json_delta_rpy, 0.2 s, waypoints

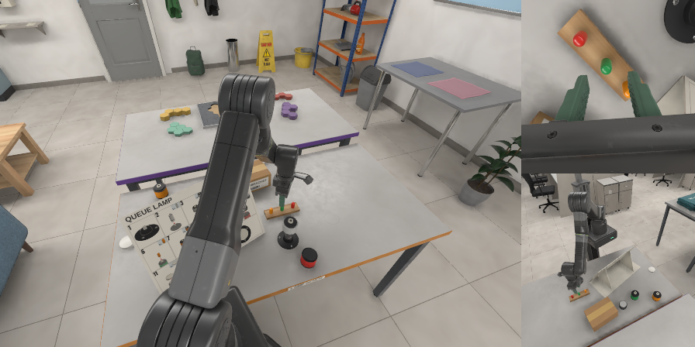R 405 -462 88, 0 0 -100, -65 76 0, 43. Base. Head -31 43. Camera -97 -46 835, 62 -38 -68, -52 -85 0

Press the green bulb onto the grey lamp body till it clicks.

{"arm": {"position": {"x": -0.1, "y": -0.3, "z": -13.9}, "rotation": {"roll": 0.1, "pitch": 0.0, "yaw": 9.0}}, "base": {"forward": -0.2, "left": -0.1, "turn_left": 0.0}}
